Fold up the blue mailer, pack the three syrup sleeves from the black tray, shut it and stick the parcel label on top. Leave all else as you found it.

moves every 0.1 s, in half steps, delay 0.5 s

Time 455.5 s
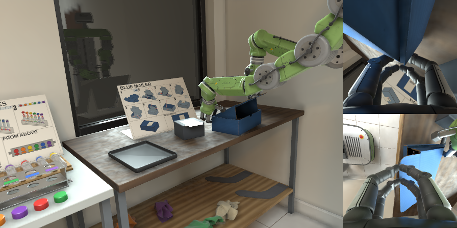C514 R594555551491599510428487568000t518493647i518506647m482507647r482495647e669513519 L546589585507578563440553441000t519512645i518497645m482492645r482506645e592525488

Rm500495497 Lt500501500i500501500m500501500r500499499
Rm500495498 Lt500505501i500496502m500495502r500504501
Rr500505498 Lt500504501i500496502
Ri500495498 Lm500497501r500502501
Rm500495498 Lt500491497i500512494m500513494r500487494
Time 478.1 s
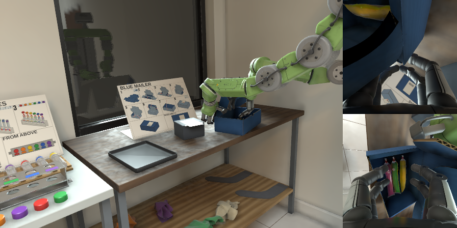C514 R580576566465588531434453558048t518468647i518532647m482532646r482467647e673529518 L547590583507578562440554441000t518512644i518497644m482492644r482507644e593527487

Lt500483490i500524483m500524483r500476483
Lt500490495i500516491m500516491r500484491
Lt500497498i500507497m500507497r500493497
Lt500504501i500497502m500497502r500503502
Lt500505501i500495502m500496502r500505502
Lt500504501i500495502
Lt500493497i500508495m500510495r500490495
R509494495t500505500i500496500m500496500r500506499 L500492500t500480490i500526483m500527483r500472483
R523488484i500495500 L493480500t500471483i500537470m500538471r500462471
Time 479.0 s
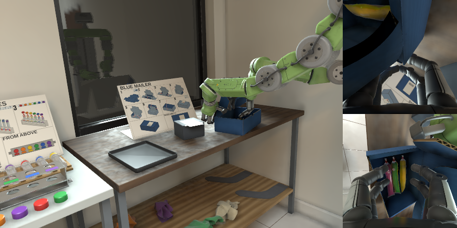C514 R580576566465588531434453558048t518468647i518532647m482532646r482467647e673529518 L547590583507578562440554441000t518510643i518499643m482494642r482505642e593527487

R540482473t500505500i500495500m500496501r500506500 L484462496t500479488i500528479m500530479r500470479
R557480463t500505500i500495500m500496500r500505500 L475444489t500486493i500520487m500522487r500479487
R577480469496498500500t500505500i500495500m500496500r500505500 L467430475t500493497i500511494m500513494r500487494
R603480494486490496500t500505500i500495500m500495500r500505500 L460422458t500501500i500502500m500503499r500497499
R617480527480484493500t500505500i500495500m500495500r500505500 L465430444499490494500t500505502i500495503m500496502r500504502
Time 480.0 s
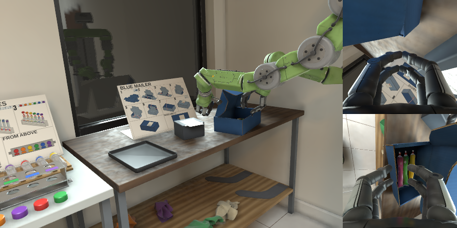C514 R596571559464589527432455558030t518477647i518523647m482525646r482476647e688532513 L540576579507577563440553441000t518510643i518499643m482494643r482505643e590525485

R571486611483494507500t500505500i500495500m500495500r500505500e491480581 L516480459494442457500t500479488i500528479m500530480r500471479e516504479
R571488611483494507500t500505500i500495500m500495500r500505500e493472592 L521482472494444457500t500486492i500520487m500521487r500479487e508506491
R553486612483494507500t500505500i500495500m500495500r500505500e498484557 L523486480494444457500t500493496i500511494m500512494r500488494e515500489
R519484614486494508500t500505500i500495500m500495500r500505500e482452614 L524488486494442457500t500500499i500502499m500503499r500498499e507496496
R476482606489494509500t500505500i500495500m500495500r500505500e483462574 L532492491495446459500t500505502i500495503m500496503r500505503e519492493
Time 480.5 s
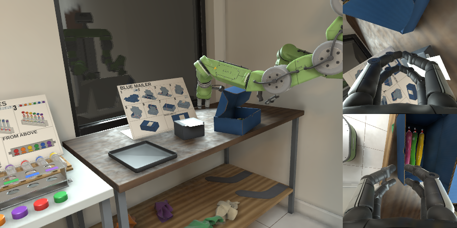C514 R620567581461592506426465557015t518485647i518516647m482518647r482483647e695529521 L538564561504578562485562423000t518510643i518499643m482494643r482504643e594527474

R432480590493496511500i500495500m500495500r500505500e452434606 L540496498496454465500m500496502r500504502e511496496
R406482570496496509500m500495500r500504500e443430590 L542500501497466474500t500503501e523502496
R402480559499496510500t500503499i500495498m500497499r500503499 L534500503497482488500t500490495i500513492m500514492r500486492e520498495
R411488546501498509500t500505497i500493496m500494497r500506497 L525504504500494496500t500477488i500530479m500531480r500469480
R431492517501500506500t500505498i500493497 L515500503t500471483i500537470m500537472r500463471
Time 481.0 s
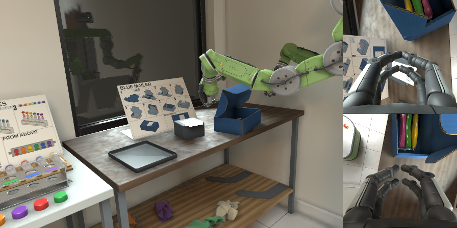C514 R633564610454588490425467558001t518493647i518509647m482511647r482490647e692521546 L542560554502581559548551428000t518510643i518499643m482494643r482505643e599528469

R456500484i500493497 Lt500478488i500529478m500530479r500470478
R477506472m500495498 L502498496500500500500t500485492i500521486m500522487r500479486
R491500480502500503500 Lt500492496i500512493m500513493r500487493
Lt500499499i500503499m500503499r500497499
R500500496i500494497 Lt500505501i500495502m500495502r500504502
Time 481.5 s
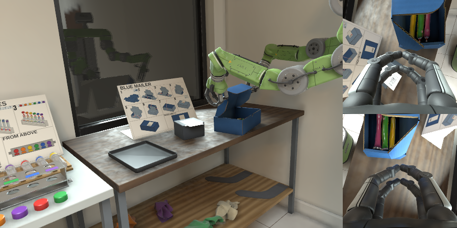C514 R613560629447583482426464557000t518494647i518507647m482507647r482494647e679503569 L551560555502582558573538443000t518510643i518499642m482494642r482505642e605528468

Lt500505501i500495502r500504502
Rm500496498 Li500496502
Rt500504498 Lt500492497i500511494m500512494r500488494
Rr500504498 Lt500478489i500529481m500529482r500471481
R501496495t500503498i500494498 Lt500471483i500537470m500537472r500463471
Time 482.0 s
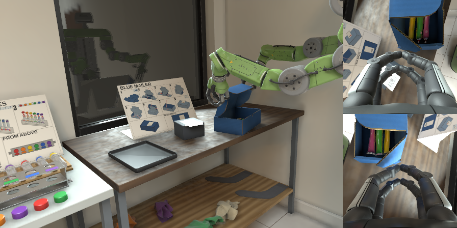C514 R607560626445582483427462556000t518495647i518507647m482507646r482494646e677504568 L552560554502582558573538443000t518510643i518498643m482494642r482505643e606528467

R501496495 L501498497t500478487i500529478m500530479r500470478
Lt500485492i500521486m500521487r500478486
Lt500492496i500512493m500513493r500487493
Lt500499500i500503499m500503499r500497499
Ri500495497 Lt500505502i500495503m500495503r500505503
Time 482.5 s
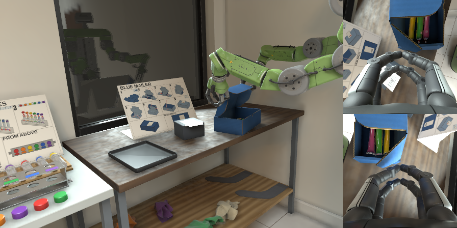C514 R607560626445582483427462556000t518495647i518507647m482507646r482495646e677505568 L552560555502582558573538443000t518510643i518499642m482494642r482505642e606528467

Rt500503498 Lt500505501r500504502
Ri500495498
Ri500496498m500496498 Lt500493497i500510495m500511495r500489495
Lt500479490i500527482m500528482r500472482
Lt500471483i500538469m500539470r500462470
Lt500477486i500531476m500533476r500468476
Lt500484491i500523484m500524485r500476485
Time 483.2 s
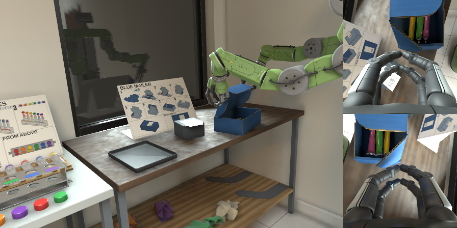C514 R606560626445582483427462556000t518494646i518507646m482507646r482494646e677505567 L552560555502582558573538443001t518513644i518496644m482491644r482508644e606528467

Lt500491495i500514492m500515492r500485492
Rt500502498 Lt500498499i500505498m500506498r500494498
Rm500497498r500503498 Lt500505502i500495503m500496502r500504502
Rt500502499 Lt500505502m500496502r500504502
hold
Lt500489495i500514491m500515492r500485492
Lt500476486i500531477m500532478r500468478
Lt500471483i500536470m500537471r500463471
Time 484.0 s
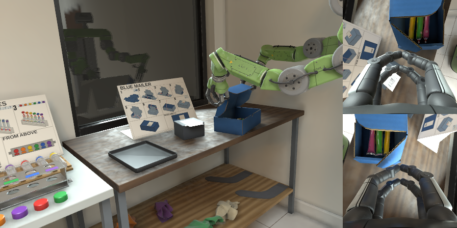C514 R606560626445582483427462556000t518494646i518507646m482507646r482494646e677505567 L552560555502582558573538443000t518510643i518499643m482494643r482505643e606528467

Lt500479487i500529478m500530478r500470478
Lt500486492i500521486m500522486r500479486
Lt500493496i500512493m500513493r500488493
Lt500500499i500503500m500503499r500497499
Lt500505502i500495503m500495502r500505502
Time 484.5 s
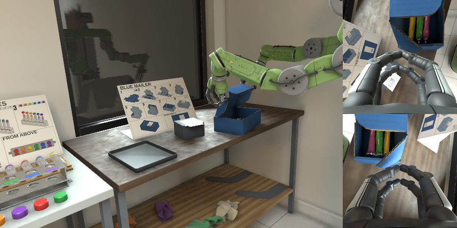C514 R606560626445582483427462556000t518494646i518507646m482507645r482494646e677505567 L552560555502582558573538443000t518509643i518499642m482494642r482504643e606528467

Li500495503m500496502r500504502
hold
Lt500491496i500511494m500512494r500488494
Lt500478489i500528481m500529482r500471482
Lt500471482i500537469m500537471r500463470
Lt500478488i500529478m500530479r500470478
Lt500486492i500521486m500522487r500478486
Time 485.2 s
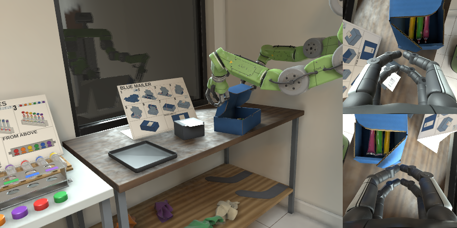C514 R606560626445582483427462556000t518494646i518507646m482507645r482494646e677505567 L552560555502582558573538443002t518514644i518495645m482491644r482508644e606528467

Lt500493496i500513493m500513494r500487493
Lt500500499i500503499m500503499r500497499
Lt500505502i500495503m500495503r500505503
Lm500496502r500504502
Lt500503501
Lt500491497i500511494m500512494r500488494
Lt500478489i500529480m500529482r500471481
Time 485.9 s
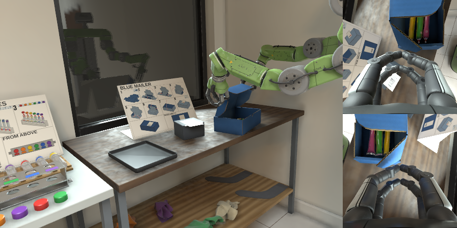C514 R606560626445582483427462556000t518494646i518507646m482507645r482494646e677505567 L552560555502582558573538443000t518510643i518499643m482494642r482505642e606528467

Lt500471482i500537469m500537471r500463470
Lt500478487i500530477m500530478r500470478
Ri500497499 Lt500486492i500521486m500521487r500478487
Lt500493496i500513493m500512493r500487493
Lt500499500i500503499m500503499r500497499
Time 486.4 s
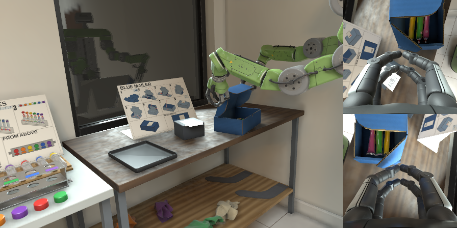C514 R606560626445582483427462556000t518494646i518507646m482507645r482494646e677505567 L552560555502582558573538443000t518510643i518498643m482494643r482505643e606528467

Lt500505501i500495502m500495502r500505502
Li500495502m500496502
Lt500503501
Lt500489495i500514492m500516492r500484492
Lt500476488i500531478m500532479r500468479
Lt500472483i500537471m500537472r500463472
Lt500480488i500528480m500528480r500472480
Lt500487493i500519488m500520488r500480488
Lt500494497i500510495m500511495r500489495
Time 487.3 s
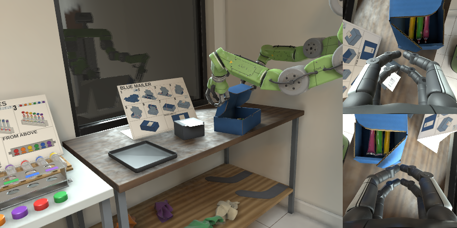C514 R606560626445582483427462556000t518494646i518507646m482507645r482494646e677505567 L552560555502582558573538443003t518514644i518495645m482490644r482509644e606528467

Lt500501500i500501500m500501500r500499500
Lt500505502i500495503m500496502r500505502
hold
Lr500503501
Lt500489495i500515491m500515492r500484492
Lt500476487i500531477m500532479r500468479
Lt500471483i500537470m500537472r500463471
Lt500479488i500528480m500529480r500472480
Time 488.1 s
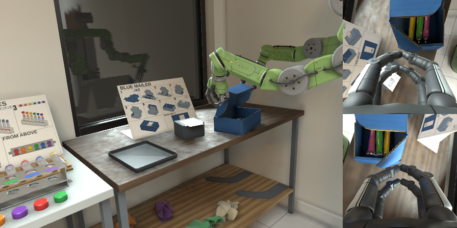C514 R606560626445582483427462556000t518494646i518507646m482507645r482494646e677505567 L552560555502582558573538443000t518512644i518498643m482493643r482506643e606528467

Lt500487493i500519488m500520488r500480488
Lt500494496i500511494m500511494r500489494
Lt500501500i500501500m500501500r500498500
Lt500505501i500495503m500495502r500504502
Lr500504502
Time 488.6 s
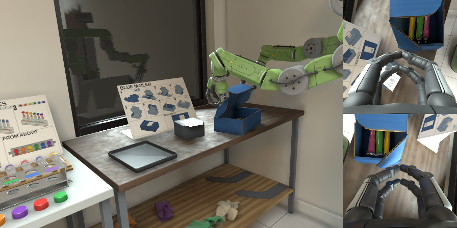C514 R606560626445582483427462556000t518494646i518507646m482507645r482494646e677505567 L552560555502582558573538443000t518509643i518499642m482495642r482504642e606528467

hold
Lt500491497i500512494m500513494r500488494
Lt500478489i500529480m500530482r500471481
Lt500471483i500537469m500538471r500463470
Lt500478487i500529477m500530479r500470478
Lt500485492i500521486m500521487r500478486
Lt500492496i500512493m500512493r500487493
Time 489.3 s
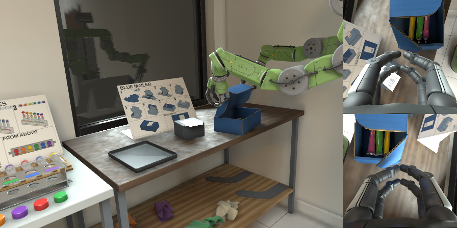C514 R606560626445582483427462556000t518494646i518507646m482507645r482494646e677505567 L552560555502582558573538443003t518514644i518495645m482490644r482508644e606528467

Ri500496499 Lt500499500i500503499m500503499r500496499
Lt500505501i500495502m500495502r500504502
Lt500505501r500504502
R498498489500502500500i500496498 L506500506
R494500478 L512502514500502500500t500493497i500510495m500511495r500490495
R495502471502502499500 L521502516t500479490i500527482m500528483r500472482
R498502469 L525502511500502500500t500471483i500537470m500538471r500462470
R498502473 L525502507t500477487i500530477m500531478r500468477
R497500479 L519500505t500485492i500522486m500523486r500477486
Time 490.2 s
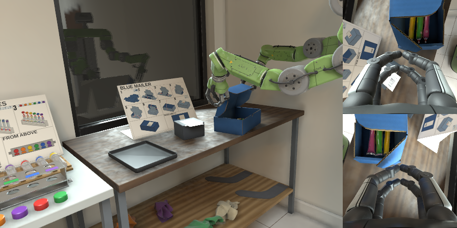C514 R606560626445582483427462556000t518494646i518507646m482507645r482494646e677505567 L552560555502582558573538443001t518513644i518496644m482491644r482507644e606528467

R494498482 L512496509t500492496i500513493m500514493r500486493
R492496486t501503498i500495498m500495498r500505498 L509496511t500499499i500504498m500505498r500495498
R491496489498502501500t501514492i500480488m500480489r500520489 L505496513500502500500t500505502i500495503m500496503r500504502
R494494490498504501500t501507497i500490495m500489496r500510495 L503496512m500496502
R496498486500504500500t500501499i500498499m500497499r500502499 L505498513500504500500t500501501i500499502m500500501r500499501
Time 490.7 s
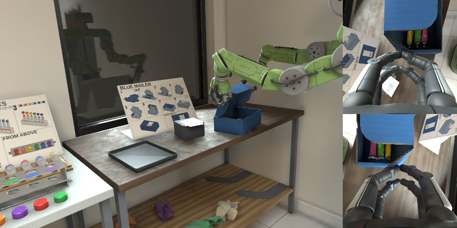C514 R605561620445582485427462557000t518494646i518507646m482507645r482494646e678510562 L556561558503582557572538442000t518508643i518499642m482495642r482504642e607528468

R502500483500504500500m500498500 L510500510502504499500t500486493i500518489m500520489r500480489
R510506481500504500500t500503499i500495498m500495498r500505498 L514506504502504499500t500474486i500532476m500535476r500465476
R515512478500504500500t500516492i500478488m500478488r500523488 L518510499500506500500t500472483i500535471m500538471r500462470
R519516477500504500500t500527483i500464474m500464474r500536474 L519516493500506500500t500472484i500534473r500463472
R521520476500504500500t501530479i500459467m500460468r500540467 L520520491m500537472r500463472
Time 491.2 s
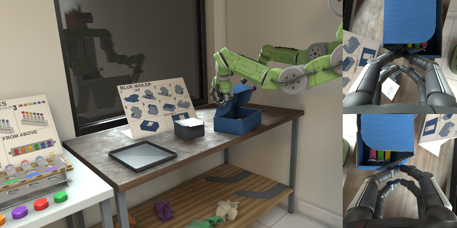C514 R604560617445582485428462558000t518495645i518506645m482506645r482495645e677511560 L558561561504582557572538441000t518513644i518497644m482492644r482507644e607528470

R520524479500504500500i500460468r500539468 L520524491500504500500i500535473m500538472r500463472
R519526480t501529480i500459468m500460469 L518524492500504500500t500477486i500531478m500533477r500467477
R511518487r500539469 L511516496t500483491i500523485m500526485r500475484
Rt500528481i500461470m500462471r500537470 Lt500490495i500515492m500517491r500483491
R498502497500500500500t500522487i500468479m500470480r500530479 L504500502t500497499i500505498m500507497r500493497
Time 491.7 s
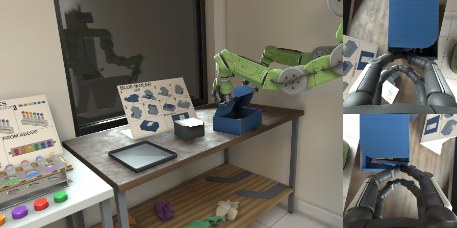C514 R606563613444582487430462561000t518496645i518505645m482506645r482496645e680516554 L561563562506582557569538438000t518509643i518500642m482495643r482504643e608529470

Rt500515491i500477486m500478486r500522486 Lt500503501i500496502m500498501r500502501
Rt500508495i500486493m500487493r500513493
R502498499t500501498i500496498m500497498r500503498 L502498499i500496502r500501500
Rt500499500i500500501m500501500r500499500
hold
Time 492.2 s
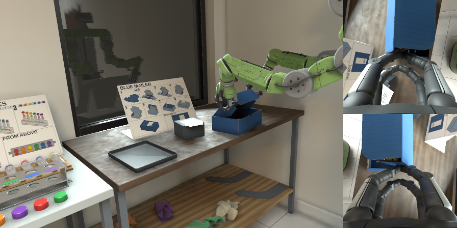C514 R610567610444582488432462563000t519496645i518505645m482505645r482496645e684520550 L564567559507582557568538437000t518509644i518500643m482494644r482504644e610531467

Li500498501r500499500
Rt500502499r500501499 Lm500501500
Lt500489495i500513493m500515492r500485492
R499506494i500500499m500498499 L503504498t500477487i500528480m500530479r500470479
R505520488 L510518497t500472482i500535471m500536470r500464470
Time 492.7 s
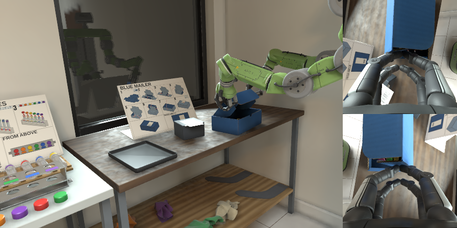C514 R610567610444582488432462563000t518493645i518506645m482507645r482495645e684520550 L563567559508582557568538437000t518513645i518498644m482492645r482507645e610531467

R509534483498502501500r500502499 L515530494t500479488i500526481m500528480r500472480
R511538482 L517534493t500486492i500517489m500519488r500481488
R510536485500500500500 L516532491t500493497i500508496m500509495r500490495
R509532488i500499501m500498500 L512530493t500501500i500499501m500500501r500501500
R506528490r500503500 L510528494t500504501i500495503m500496502r500504502
R503518494m500497499 L508518498i500495503
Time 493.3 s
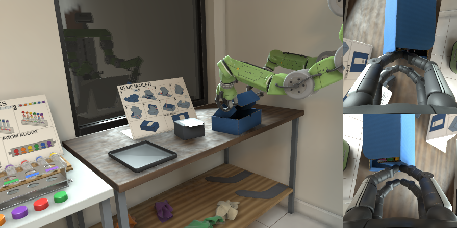C514 R611569609444582488432462563000t518493645i518506644m482508645r482494645e684521549 L564570559508582557568538437000t518510644i518500642m482495642r482504643e610531467

Rm500497499 Li500495502
Rr500503499 Lt500491497i500507496m500511495r500489495
Rt500502499 Lt500479489i500524483m500528482r500472482
Lt500471482i500535471m500538470r500463470
Ri500499500 Lt500478486i500529478m500531477r500470477
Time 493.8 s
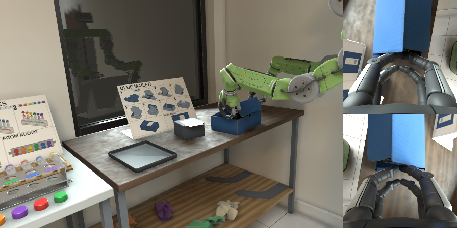C514 R613577607444582488432462563000t518493645i518506645m482508645r482494645e686525546 L567577557508582557568538437000t518513645i518499643m482492644r482507644e613534464

Lt500485492i500520487m500522486r500478486
Lt501492496i500511494m500513493r500487493
Rr500503499 Lt501499499i500502499m500504498r500497498
Lt500505501i500494503m500496502r500505502
Lm500496502
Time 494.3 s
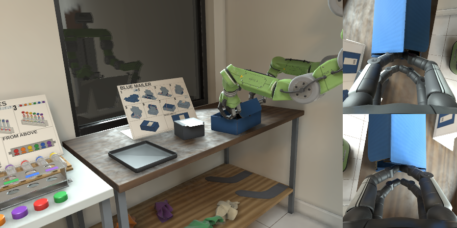C514 R613577607444582488432462563000t518493645i518506645m482508645r482494646e686525546 L567578557508582557568538437000t518509643i518500642m482495642r482504642e613535464

Rm500496499 Lt500503501
Lt500493498i500505498m500509496r500491496
Lt500480491i500522486m500526484r500473484
Lt500470483i500535472m500538471r500461471
Lt500476485i500531475m500534475r500466475
Rr500504499 Lt500483490i500524484m500526484r500475484
